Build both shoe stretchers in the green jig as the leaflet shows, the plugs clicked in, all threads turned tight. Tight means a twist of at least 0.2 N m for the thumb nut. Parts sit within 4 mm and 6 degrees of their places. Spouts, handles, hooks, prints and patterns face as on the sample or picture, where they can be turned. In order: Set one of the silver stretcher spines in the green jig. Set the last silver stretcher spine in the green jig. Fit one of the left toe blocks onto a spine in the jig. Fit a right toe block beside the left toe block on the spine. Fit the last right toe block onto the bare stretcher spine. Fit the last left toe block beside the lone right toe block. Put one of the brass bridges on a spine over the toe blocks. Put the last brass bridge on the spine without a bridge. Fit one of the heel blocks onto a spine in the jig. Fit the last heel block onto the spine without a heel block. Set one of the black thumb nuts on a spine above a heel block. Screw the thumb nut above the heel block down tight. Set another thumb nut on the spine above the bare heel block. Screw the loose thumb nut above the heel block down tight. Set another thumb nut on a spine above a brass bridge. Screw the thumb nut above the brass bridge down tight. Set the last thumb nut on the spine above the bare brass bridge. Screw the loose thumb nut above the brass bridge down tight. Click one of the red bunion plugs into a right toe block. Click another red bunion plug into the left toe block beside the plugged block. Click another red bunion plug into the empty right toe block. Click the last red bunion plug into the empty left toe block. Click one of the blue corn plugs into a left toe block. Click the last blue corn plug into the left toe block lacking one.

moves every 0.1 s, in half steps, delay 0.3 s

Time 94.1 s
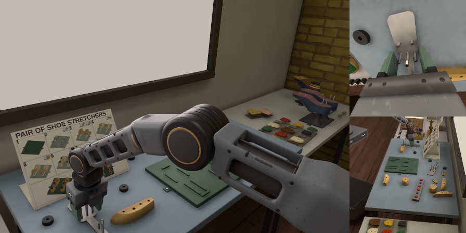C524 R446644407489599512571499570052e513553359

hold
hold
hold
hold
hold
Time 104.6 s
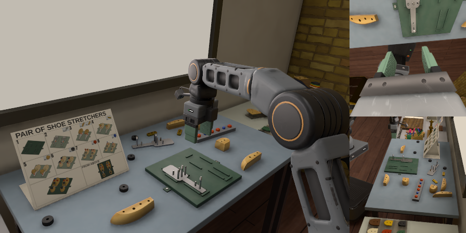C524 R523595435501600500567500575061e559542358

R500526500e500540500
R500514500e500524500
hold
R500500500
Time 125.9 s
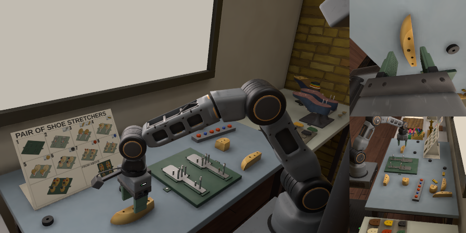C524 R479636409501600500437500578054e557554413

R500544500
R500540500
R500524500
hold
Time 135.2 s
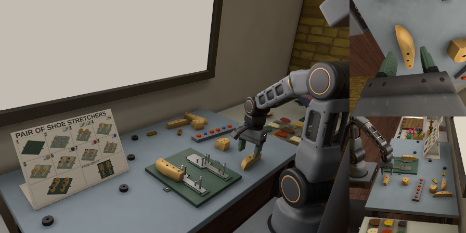C524 R582635487501600500428501569056e602540418

R500520502500502500490
R500540502
R500552500
R500546500
R500528500
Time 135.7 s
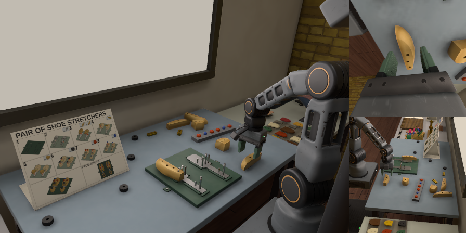C524 R581637487501600500428501570056e602540419

R502512500
hold
R500500500
R500498500500500500478
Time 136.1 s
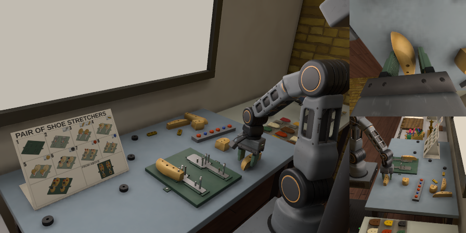C524 R581646487501600499428501570046e600540425

hold
R500500500
hold
hold
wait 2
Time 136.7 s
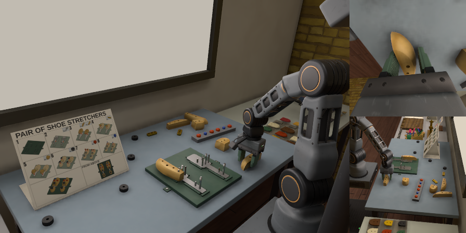C524 R582646487501600500428501570046e600540425

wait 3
R500488500
R498472500
R490440500500506500500
R478414495500512500500
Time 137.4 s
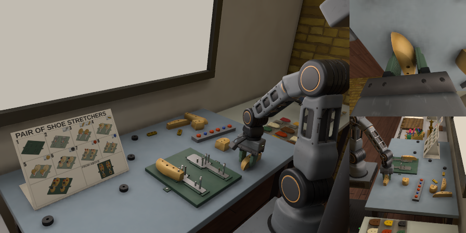C524 R582646487501600500428501570035e600540425

R454408489500524500500
R430424484500538502500
R412452482500548502500
R405478479498552502500
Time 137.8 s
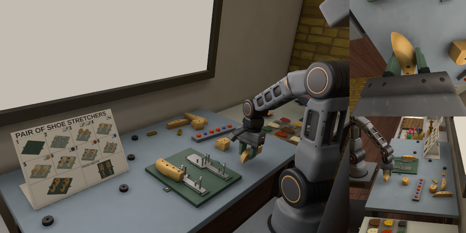C524 R579635486501600500431501573035e602540418

R401496477498556500500
R399500477498560500500
R401502477500560502500
R401502477500562502500
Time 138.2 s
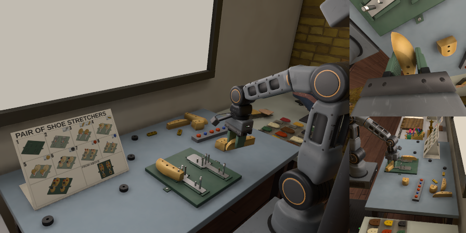C524 R563624483501600500457500590035e603540416

R399502477500564502500
R401502477498566502500
R399502477498568500500
R401502477500568500500
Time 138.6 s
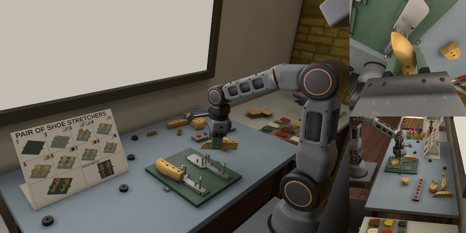C524 R543624478501600500499500600035e597540422

R405502477500566502500
R413504480500562502500
R434514486498548502500
R456526491498532500500
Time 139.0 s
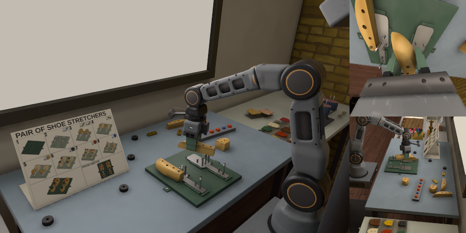C524 R522624473501600500544500590035e586542427

R480528497500516500500
R494524500500506500500
R502514500
hold
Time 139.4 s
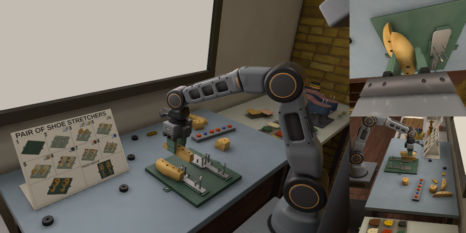C524 R508626470500600499572500569035e577546430

R500502500
hold
hold
hold
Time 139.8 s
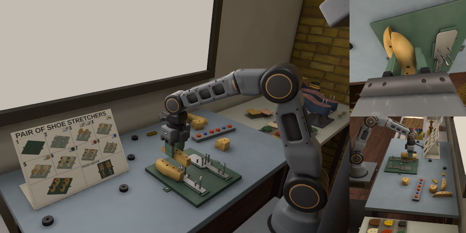C524 R508630470500600500574500567035e576546431

R500504500
R500510500
R500512500498500500500
R500506500
R500504500
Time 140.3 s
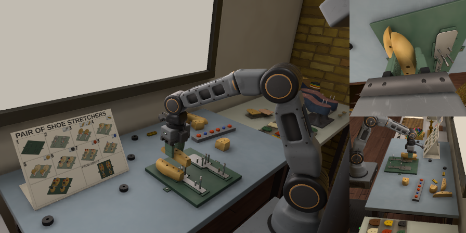C524 R507630470500600500574500567035e575546431

R500504500
R500506500
R500506500
hold
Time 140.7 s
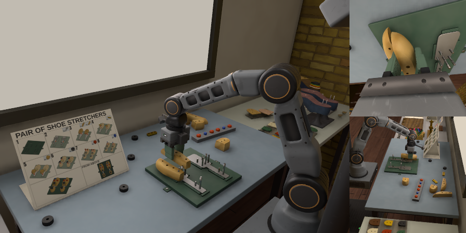C524 R507632470500600499574501567035e575547432

hold
hold
R502508500500502500500
R502514502500506500500
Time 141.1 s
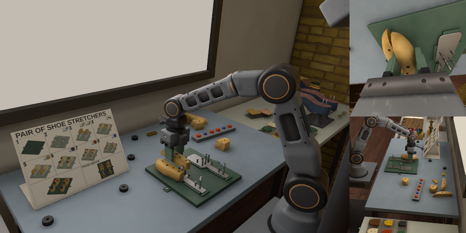C524 R507633470500600499574501567035e574547432

R502516502
R500512500
R498508498500498500500
R498504498500494500500
R498502498
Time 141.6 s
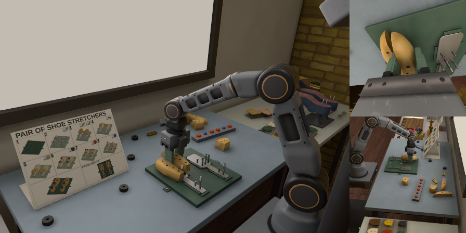C524 R508636470500600499576501565035e574547432

R500502500
R500508500
R500514500
R500516500
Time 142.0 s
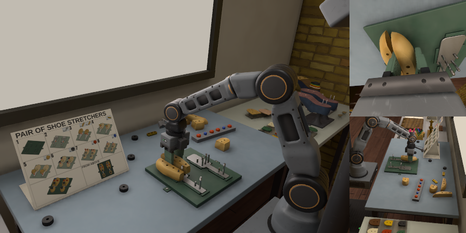C524 R507637470500600499574501567035e573548433

R500514500
R500510500
R500506500
hold
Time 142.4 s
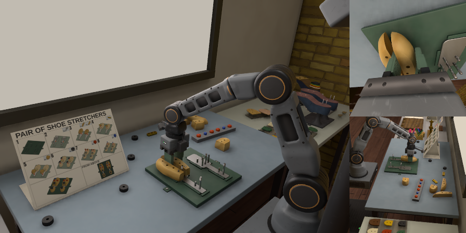C524 R507639470500600499574501567035e572548433

hold
R500502500500500500510
R502502502500500500504
hold
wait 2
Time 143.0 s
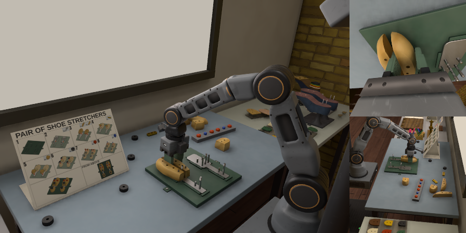C524 R507641470500600499574501567035e572548433

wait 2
R500502504
R496502508
R492502512
R490500512
hold
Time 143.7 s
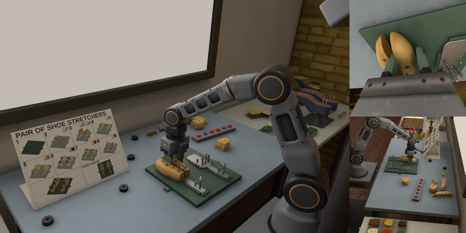C524 R508641470500600499574501567039e572549434

hold
hold
R500490500
R500476498500500500517
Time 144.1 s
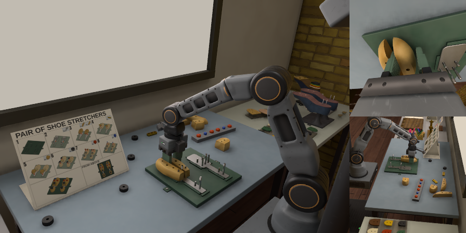C524 R506641472500600499574501567039e570549435

R500446498
R498420500502498500500
R498408502
R500412500502498498500
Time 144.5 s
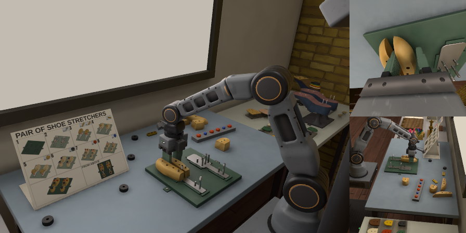C524 R506639472500600499574501567039e571549434

R502436500
R500462500
R500484500
hold
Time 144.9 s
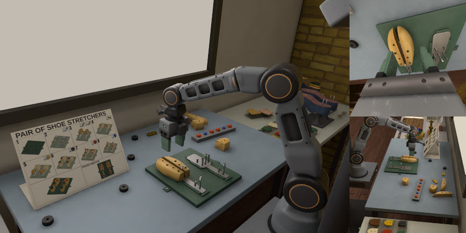C524 R506622472500600500573500568056e576546431

R500500500
hold
hold
hold
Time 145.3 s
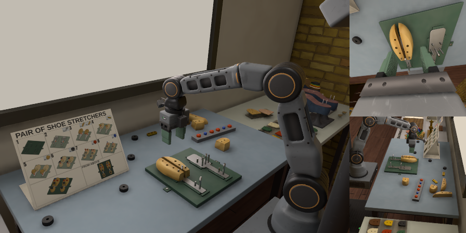C524 R506616472501600500573499568056e577546430

B500500496
B500500482
R502500502 B500500465
B500500456
R502500502 B500500462
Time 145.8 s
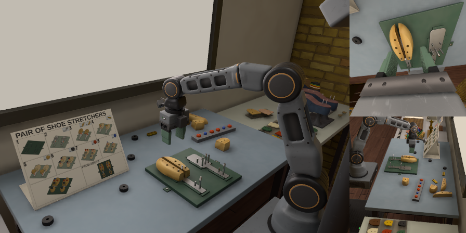C524 R506617472501600500573499568056e577546431

B501500480
B508500496
R498500498 B523500503
B539500502
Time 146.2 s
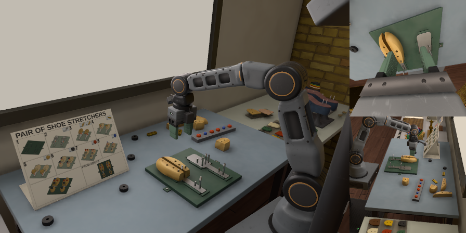C524 R514617483501600500580499560056e580546434

B547500501
B546500501
B536500501
B520500500
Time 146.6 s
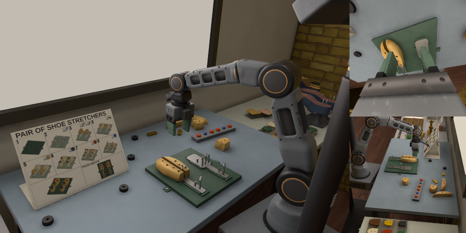C524 R509617490501600500580499559056e575546441

hold
hold
hold
hold
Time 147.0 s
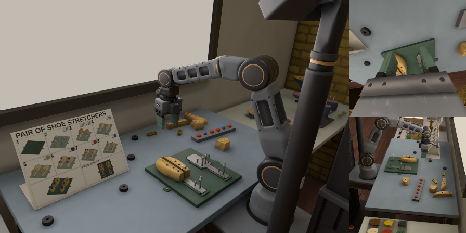C524 R500617503501600500580499560056e566546453

hold
R504488506500506500500
R508478518500518500500
R517476540502542502500
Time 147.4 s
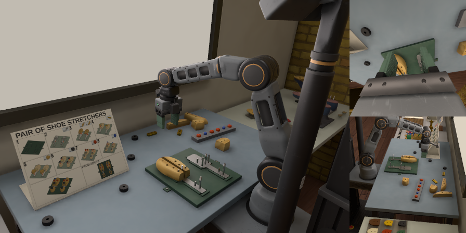C524 R500617502501600500580499560056e566546453

R526484563502566504500
R538490585502588506500
R545496599502602508500
R547500603500606508500
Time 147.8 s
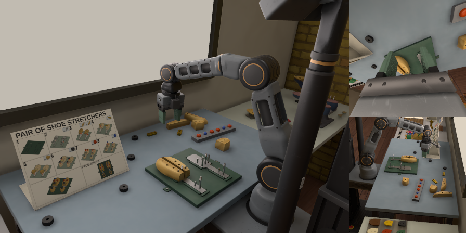C524 R503613508500600501591499542056e567546454

R547500603500606508500
R545500605500606508500
R545500605498604508500
R545500603498602510500
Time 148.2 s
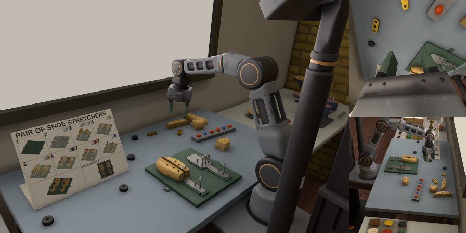C524 R512612528496600503596505472056e568548461

R545500603498602512500
R547502605496602512500
R547506605494600512500
R545522605494600512500
